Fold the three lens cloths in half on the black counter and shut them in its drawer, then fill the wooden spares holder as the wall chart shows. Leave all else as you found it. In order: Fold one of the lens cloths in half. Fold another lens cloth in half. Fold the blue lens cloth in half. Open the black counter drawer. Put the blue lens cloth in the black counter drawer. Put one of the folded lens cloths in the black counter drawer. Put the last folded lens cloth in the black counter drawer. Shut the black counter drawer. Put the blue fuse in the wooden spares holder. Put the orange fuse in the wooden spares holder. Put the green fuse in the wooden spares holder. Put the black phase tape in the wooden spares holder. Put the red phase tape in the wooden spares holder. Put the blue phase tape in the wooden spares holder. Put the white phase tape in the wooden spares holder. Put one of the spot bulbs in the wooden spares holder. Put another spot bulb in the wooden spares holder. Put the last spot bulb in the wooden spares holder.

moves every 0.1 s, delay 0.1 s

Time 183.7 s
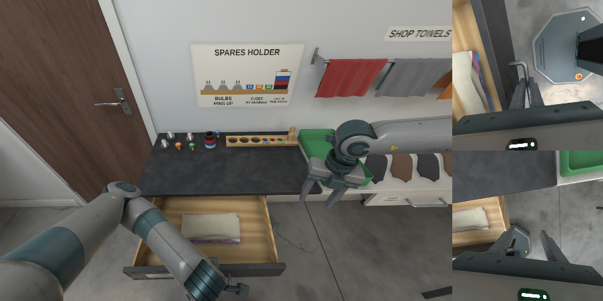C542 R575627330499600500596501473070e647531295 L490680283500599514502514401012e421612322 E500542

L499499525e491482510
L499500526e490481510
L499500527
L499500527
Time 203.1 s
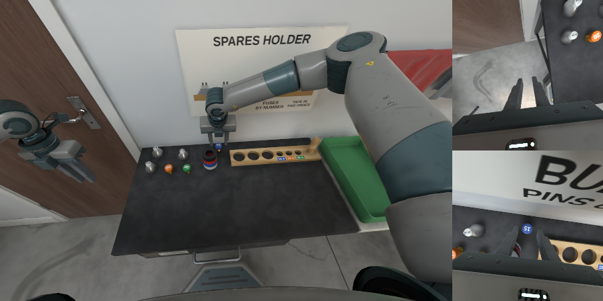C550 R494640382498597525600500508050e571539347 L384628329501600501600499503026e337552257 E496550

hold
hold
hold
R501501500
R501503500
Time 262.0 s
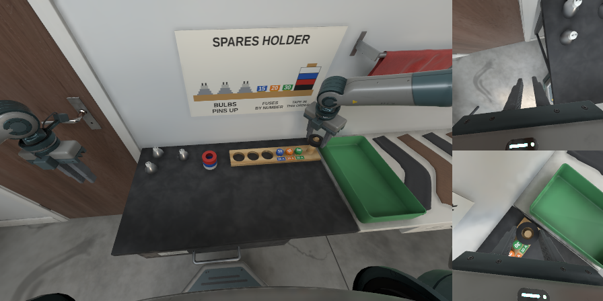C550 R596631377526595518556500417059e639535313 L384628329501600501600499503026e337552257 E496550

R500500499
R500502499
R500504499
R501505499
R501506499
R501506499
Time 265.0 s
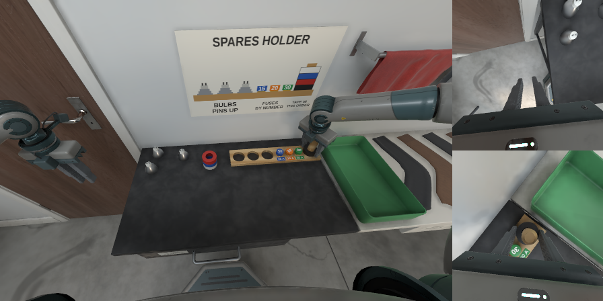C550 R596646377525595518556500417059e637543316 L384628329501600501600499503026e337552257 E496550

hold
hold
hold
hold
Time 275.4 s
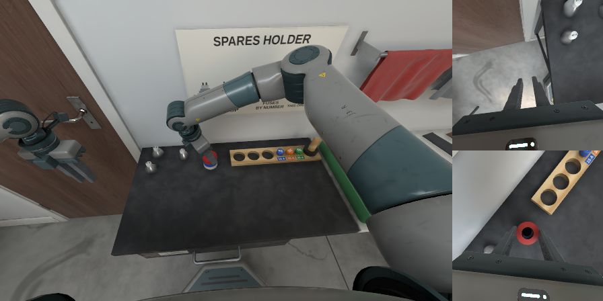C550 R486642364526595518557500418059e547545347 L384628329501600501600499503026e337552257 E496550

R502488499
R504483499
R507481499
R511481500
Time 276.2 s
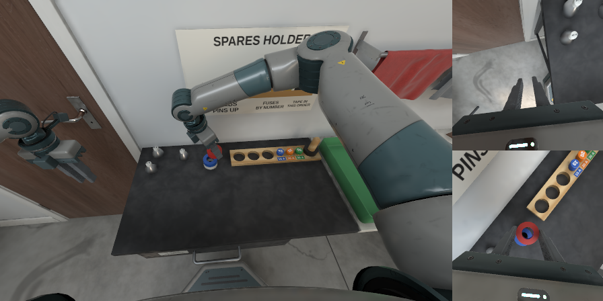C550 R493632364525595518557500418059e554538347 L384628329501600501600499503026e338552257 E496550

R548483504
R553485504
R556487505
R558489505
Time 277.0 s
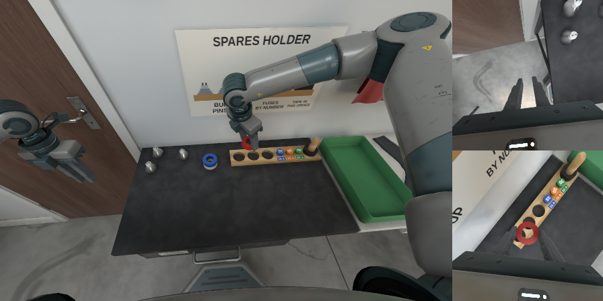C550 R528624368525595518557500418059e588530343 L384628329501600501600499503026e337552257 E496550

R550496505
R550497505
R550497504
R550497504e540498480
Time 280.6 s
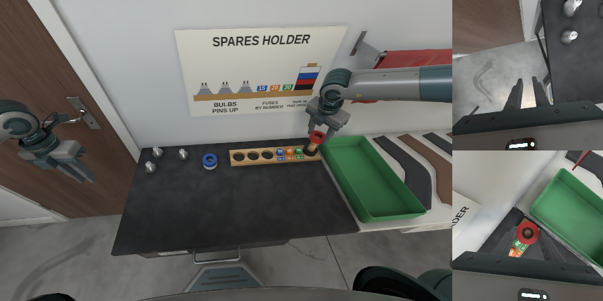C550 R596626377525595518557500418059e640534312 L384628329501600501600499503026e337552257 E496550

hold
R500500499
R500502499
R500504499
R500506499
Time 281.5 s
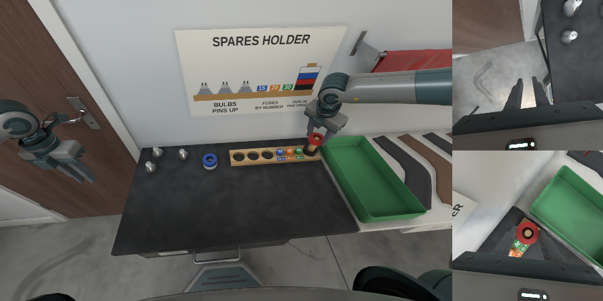C550 R596629377525595518557500418059e640535313 L384628329501600501600499503026e337552257 E496550

R500505499
R500506499
R500506499
R500506498
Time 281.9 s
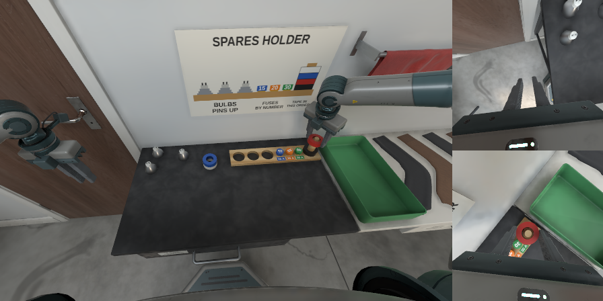C550 R596631377525595518557500418059e640536313 L384628329501600501600499503026e337552257 E496550

R500505498
R500505499
R501505499
R501506499
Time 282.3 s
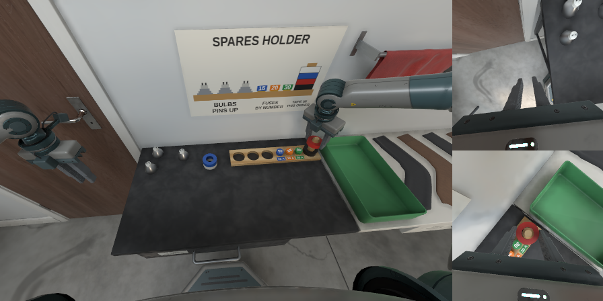C550 R596633377525595518557500418059e639537313 L384628329501600501600499503026e337552257 E496550

R501506499
R500506499
R500505499
R500505499
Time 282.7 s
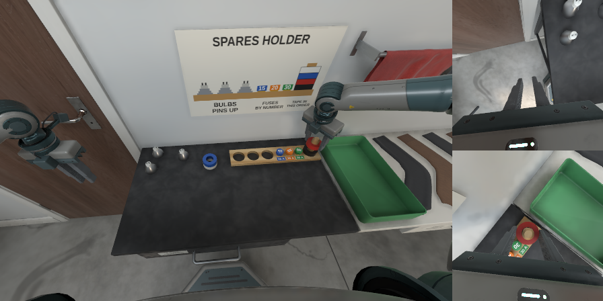C550 R596635377525595518557500418059e639538314 L384628329501600501600499503026e337552257 E496550

R500505499
R500505499
R500506499500500501500
R500506499
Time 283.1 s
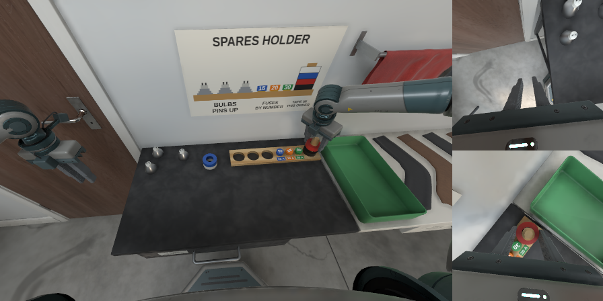C550 R596637377525595518557500418059e639539314 L384628329501600501600499503026e337552257 E496550

R501506498
R501505498
R501505499
R500505499
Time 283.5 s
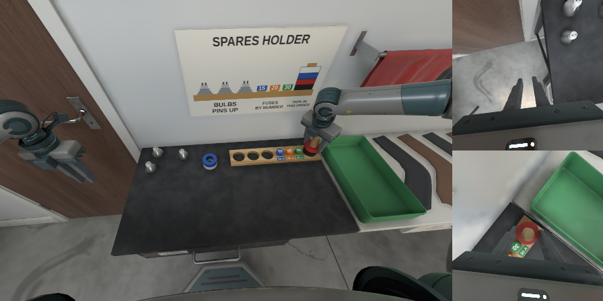C550 R596640376525595518557500418059e639541314 L384628329501600501600499503026e337552257 E496550

R500505499
R500506499
hold
R500499499
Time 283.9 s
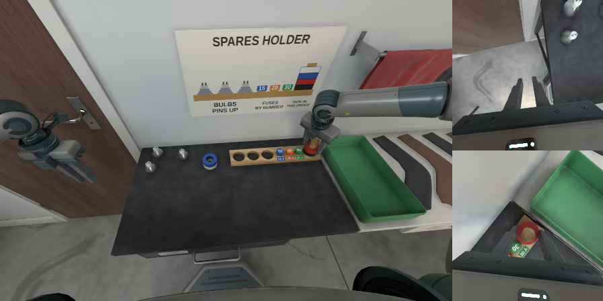C550 R596641377525595518557500418059e639542315 L384628329501600501600499503026e337552257 E496550

hold
hold
hold
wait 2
R501499499500500500519
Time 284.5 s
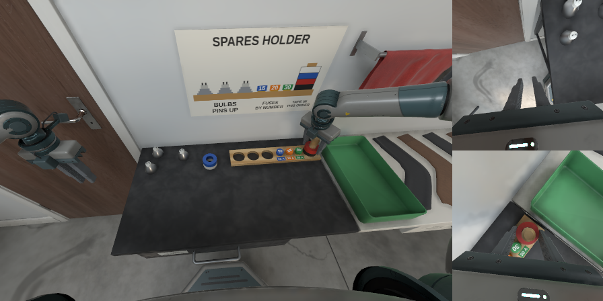C550 R596641377525595518557500418059e639542315 L384628329501600501600499503026e337552257 E496550

hold
hold
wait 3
R500497499
R500494499
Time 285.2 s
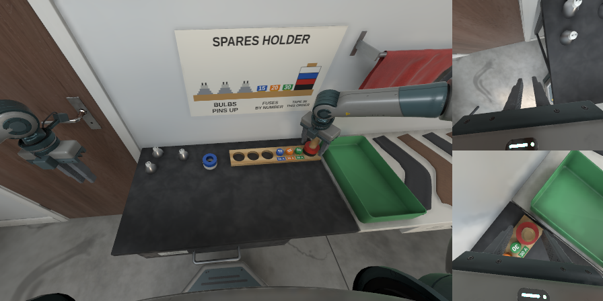C550 R596641377525595518557500418078e639542315 L384628329501600501600499503026e337552257 E496550

R500489499
R500483499
R500476499500501499500
R500470499
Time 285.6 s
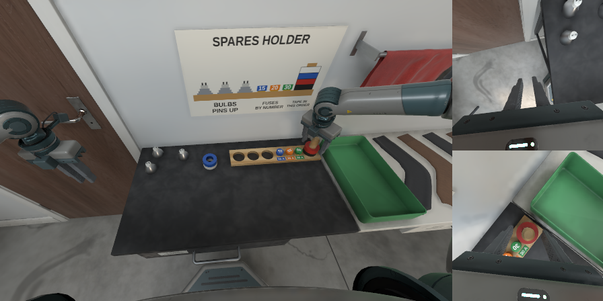C550 R596638376525595518557500418078e639540314 L384628329501600501600499503026e337552257 E496550

R498465497
R495464495
R489474493500500500500
R482486493
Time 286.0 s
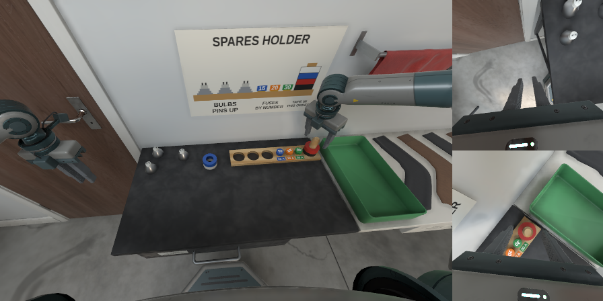C550 R595628376526595517556500417078e640536312 L384628329501600501600499503026e337552257 E496550

R473495494e483492516
R464499494
R455499494
R449500493
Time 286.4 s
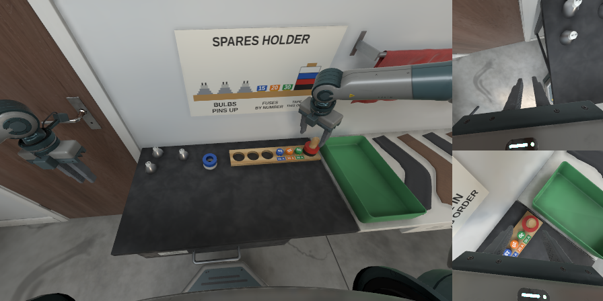C550 R587624374526595518556500417078e636533316 L384628329501600501600499503026e337552257 E496550

R444500493
R441500493
R439501493e452498533
R438500494e451497531
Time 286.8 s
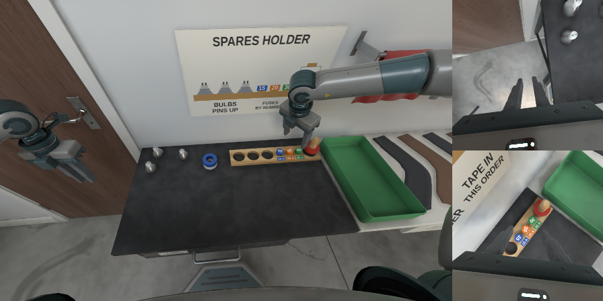C550 R569624372526595517556500417078e624532326 L384628329501600501600499503026e337552257 E496550

R440500493
R442501493
R445501493
R448502493
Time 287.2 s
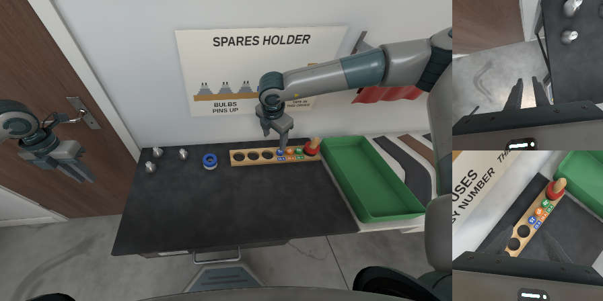C550 R548625370526595517556500417078e608532336 L384628329501600501600499503026e337552257 E496550

R450503493
R450504493e452505516
R450505493e451504514
R450507492
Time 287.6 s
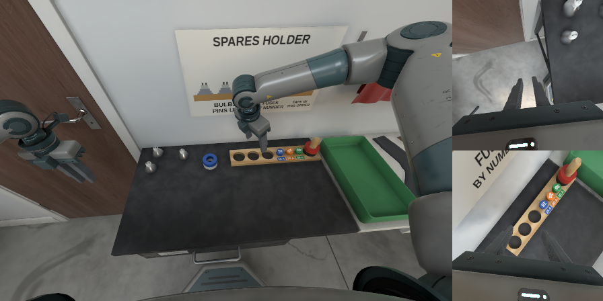C550 R530626368526595517556500417078e592533343 L384628329501600501600499503026e337552257 E496550

R450508492
R451509493
R451511493
R452512493
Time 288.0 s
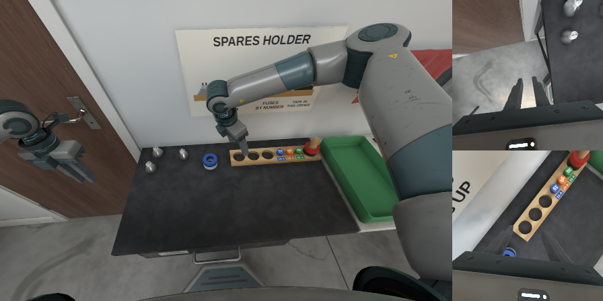C550 R513629366526595517556500417078e575535347 L384628329501600501600499503026e337552257 E496550

R455513494
R458513495
R464513496
R469513497
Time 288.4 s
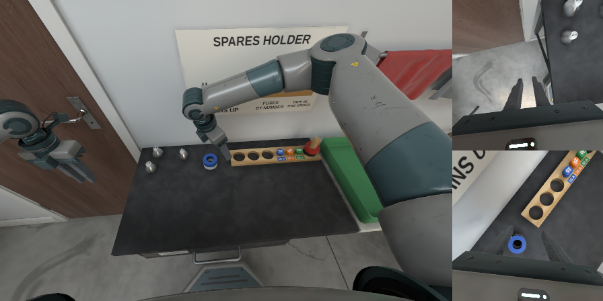C550 R497633365526595517556499417078e560540348 L384628329501600501600499503026e337552257 E496550

R477513498
R482512499
R488510499
R493507498
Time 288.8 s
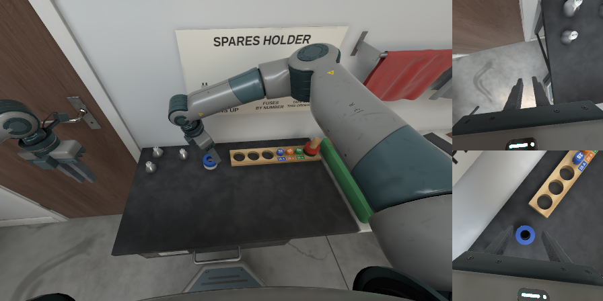C550 R488638364526595517556500417078e550545348 L384628329501600501600499503026e338552257 E496550

R497503499
hold
hold
hold
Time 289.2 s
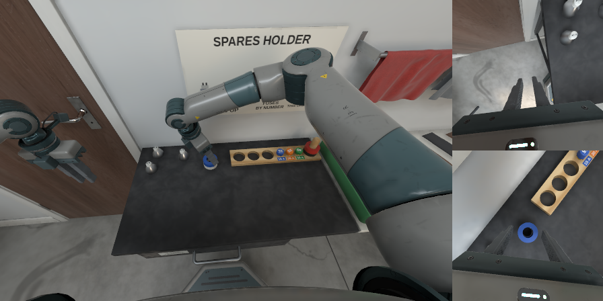C550 R485640364526595517556500417078e548546347 L384628329501600501600499503026e337552257 E496550

R501501499
R501503499
R501506498
R501507498
R501509498
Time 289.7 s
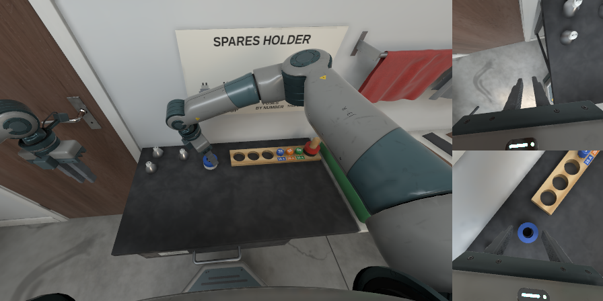C550 R486641364526595517556500417078e548547347 L384628329501600501600499503026e337552257 E496550

R501509499
R501509499
R501509499
R501507498
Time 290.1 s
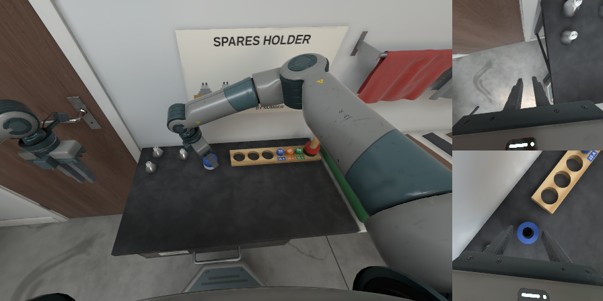C550 R486645364526595517556500417078e548549347 L384628329501600501600499503026e337552257 E496550

R501506498
hold
R501501499
hold
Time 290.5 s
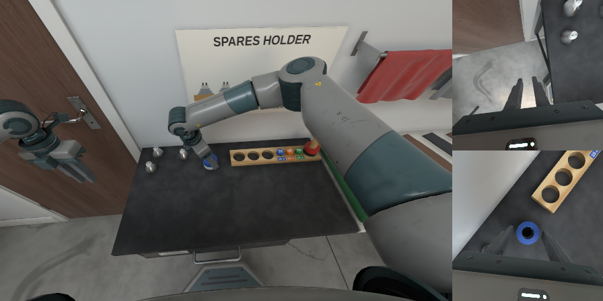C550 R486647364526595517556500417078e547551347 L384628329501600501600499503026e337552257 E496550

hold
hold
hold
R502499499
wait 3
R501499499500499500496
hold
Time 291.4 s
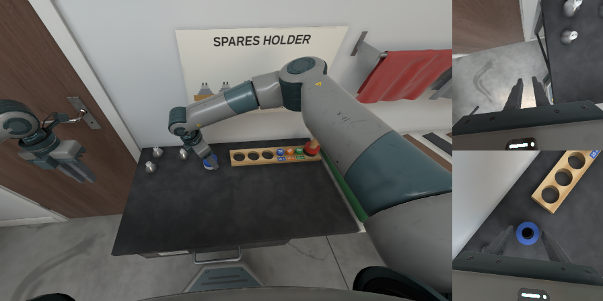C550 R486647364526595517556500417078e548551347 L384628329501600501600499503026e337552257 E496550

R501499499500500500496
hold
R501499499500500500496
hold
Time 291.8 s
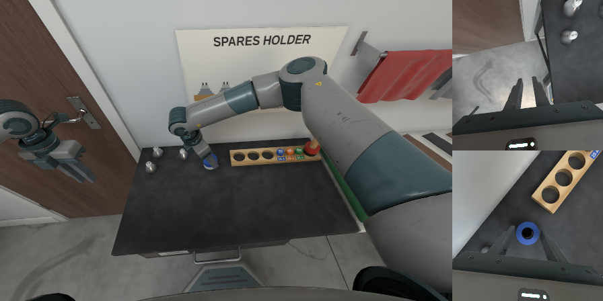C550 R486647364526595517557500418070e548551347 L384628329501600501600499503026e337552257 E496550

R501499499501500500496
hold
R501499499500500500496
hold
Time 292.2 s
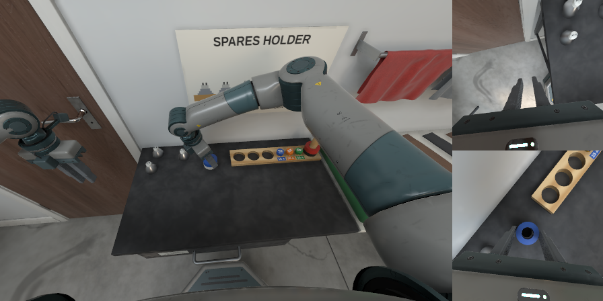C550 R486647364526595518557500418062e547551347 L384628329501600501600499503026e337552257 E496550

R501499499500500501496
hold
hold
R501499499500500500500
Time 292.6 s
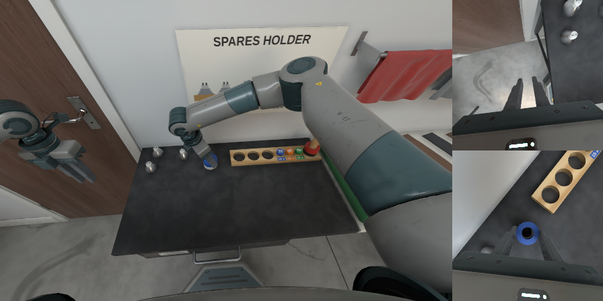C550 R486647363525595518557500418059e548551347 L384628329501600501600499503026e337552257 E496550

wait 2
R501497499
R501493499
R502488500
R504483500
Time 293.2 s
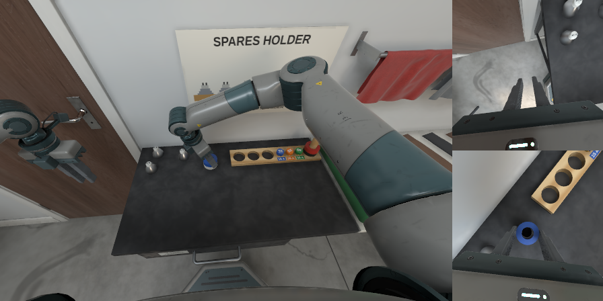C550 R486646363525595518557500418059e548550347 L384628329501600501600499503026e337552257 E496550

R507480500
R511478500
R518477500
R525476501e522481501
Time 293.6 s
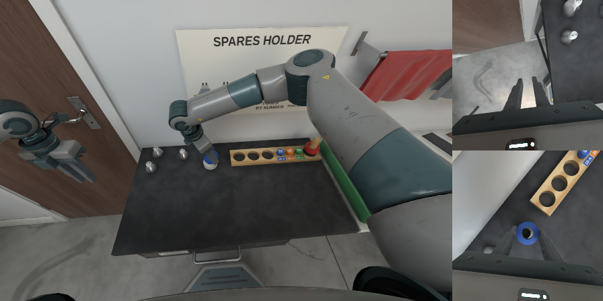C550 R488640364525595518557500418059e551546348 L384628329501600501600499503026e338552257 E496550

R534476502e531478500
R541476503e537479499
R547477504
R551478505
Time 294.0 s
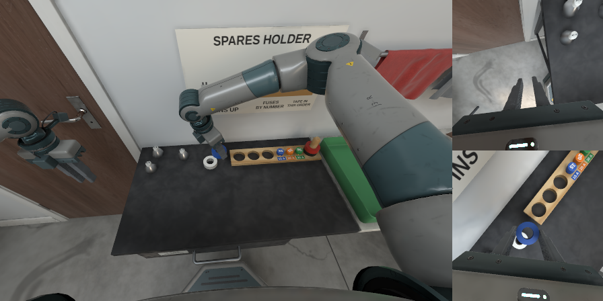C550 R498632365525595518557501418059e561538348 L384627329501600501600499503026e337552257 E496550

R554482505
R556484505
R557487505
R556488505
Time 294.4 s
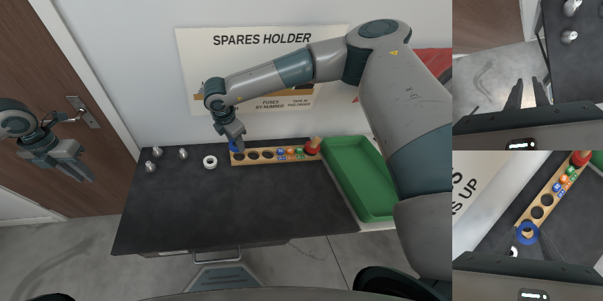C550 R515625366525595518557501418059e578533346 L384627329501600501600499503026e337552257 E496550

R554491505
R552493505e544494486
R551495505e541495485
R550496505
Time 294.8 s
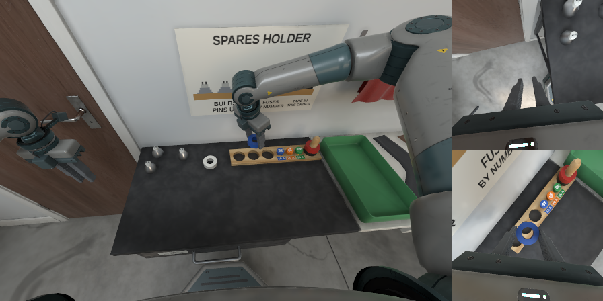C550 R533622368525595518557501418059e596531341 L384627329501600501600499503026e337552257 E496550

R550497504
R550497504
R551497504
R551497505
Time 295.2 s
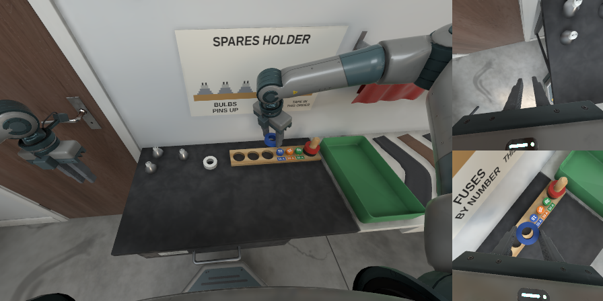C550 R550622370525595518557501418059e610531335 L384628329501600501600499503026e337552257 E496550

R551497505e536500477
R551497506e534499476
R550497505
R550498505
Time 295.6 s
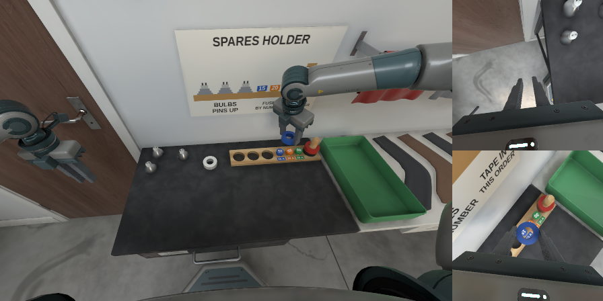C550 R567621372525595518557500418059e624531326 L384628329501600501600499503026e337552257 E496550

R548498506
R546499506
R541499505
R536500504
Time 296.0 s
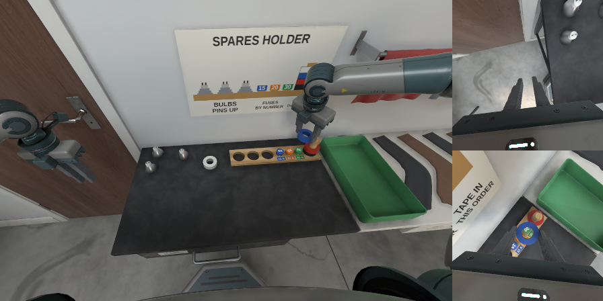C550 R583621375525595518557500418059e634532318 L384627329501600501600499503026e337552257 E496550

R529503504
R522506503e507502493
R515507502
R510505501
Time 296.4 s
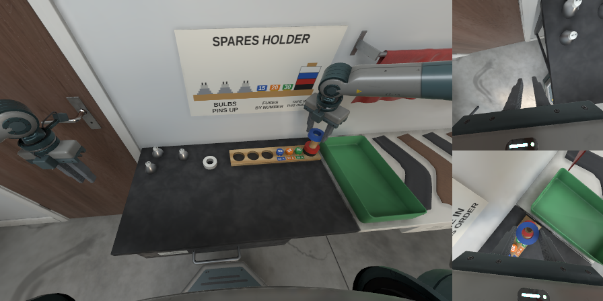C550 R594622376525595518557500418059e640534312 L384627329501600501600499503026e337552257 E496550

hold
R503501499
hold
hold
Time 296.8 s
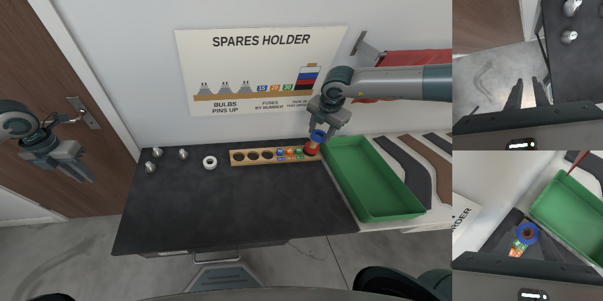C550 R596624377525595518557500418059e641534311 L384628329501600501600499503026e337552257 E496550

hold
hold
hold
R500499499
R499499499
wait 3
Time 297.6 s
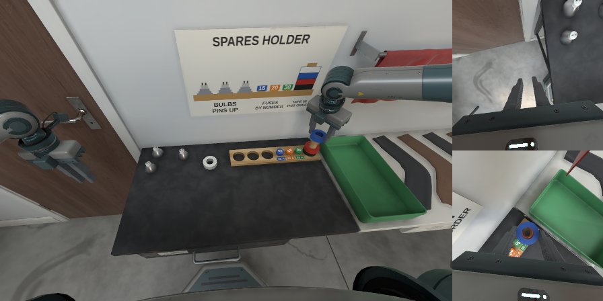C550 R596624377525595518557500418059e641534311 L384628329501600501600499503026e337552257 E496550

R500501499
R501502499
R501504499
R501504499
